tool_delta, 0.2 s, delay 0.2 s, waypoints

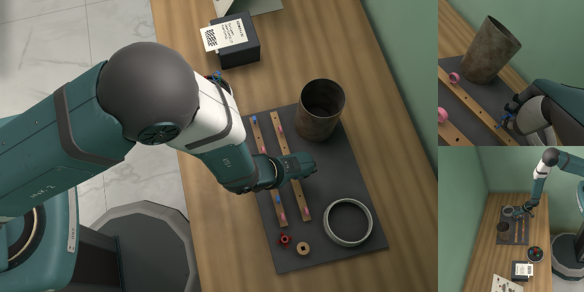R 106 881 263, 10 99 3, 95 -11 28, 0, tips 15 42 124, 24 52 126, 6 53 125. Base. Camera 945, -8 93 36, 100 8 0

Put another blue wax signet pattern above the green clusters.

R503500494501498496500t502506498i499495498m500497498 B500500500
